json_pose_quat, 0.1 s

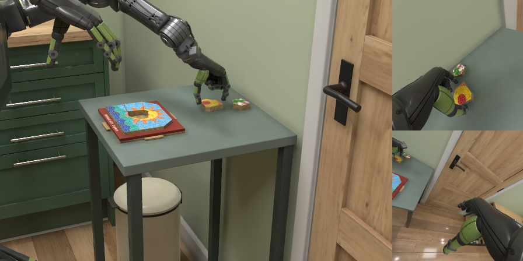R 336 -362 299, 0 0 -100, 100 0 0, 96, tips 15 -12 123, 21 106 124, 4 106 125, -13 107 122, -28 104 102. L 647 125 30, 1 1 -100, -97 -26 -1, 40, tips 15 -8 124, 15 -84 125, 7 -43 74, -10 -40 66, -21 -40 59. Base. Camera 431 -1416 635, 10 90 -41, 99 -10 2
{"right": {"position": [0.336, -0.362, 0.299], "rotation": [0.001, -0.707, -0.707, 0.000], "gripper": 0.096, "thumb": [0.015, -0.012, 0.123], "index": [0.021, 0.106, 0.124], "middle": [0.004, 0.106, 0.125], "ring": [-0.013, 0.107, 0.122], "little": [-0.028, 0.104, 0.102]}, "left": {"position": [0.647, 0.125, 0.030], "rotation": [0.007, -0.793, 0.610, -0.001], "gripper": 0.040, "thumb": [0.015, -0.008, 0.124], "index": [0.015, -0.084, 0.125], "middle": [0.007, -0.043, 0.074], "ring": [-0.010, -0.040, 0.066], "little": [-0.021, -0.040, 0.059]}, "base": [0.000, 0.000, 0.000]}

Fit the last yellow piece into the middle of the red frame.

{"right": {"position": [0.336, -0.361, 0.300]}, "left": {"position": [0.647, 0.125, 0.022], "rotation": [0.006, -0.793, 0.609, -0.002], "gripper": 0.035, "thumb": [0.015, -0.011, 0.124], "index": [0.015, -0.078, 0.125], "ring": [-0.010, -0.040, 0.065], "little": [-0.022, -0.039, 0.059]}}
